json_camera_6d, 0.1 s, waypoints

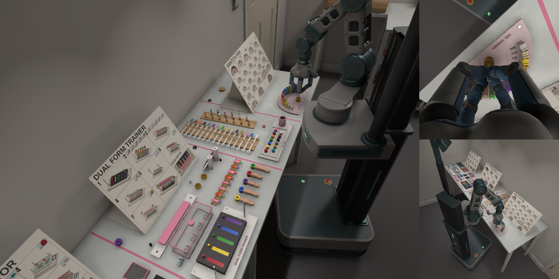R 473 -262 1476, 10 72 68, -93 -17 33, 0, tips 0 -9 157, 9 0 157, 0 9 157, -10 0 157. Base. Camera 1721, -10 -73 -68
{"arm": {"position": [0.473, -0.262, 1.476], "rotation": [-0.356, 0.667, -0.655, -0.929, -0.175, 0.326], "gripper": 0.000, "thumb": [0.000, -0.009, 0.157], "index": [0.009, 0.000, 0.157], "middle": [0.000, 0.009, 0.157], "ring": [-0.010, 0.000, 0.157]}, "base": [0.000, 0.000, 0.000]}

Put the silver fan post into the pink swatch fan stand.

{"arm": {"position": [0.473, -0.262, 1.475], "rotation": [-0.584, 0.594, -0.553, -0.805, -0.341, 0.485], "gripper": 0.000, "thumb": [0.000, 0.001, 0.151], "index": [-0.006, -0.002, 0.148], "middle": [0.001, -0.010, 0.145], "ring": [0.006, -0.002, 0.148]}, "base": [0.000, 0.000, -0.001]}
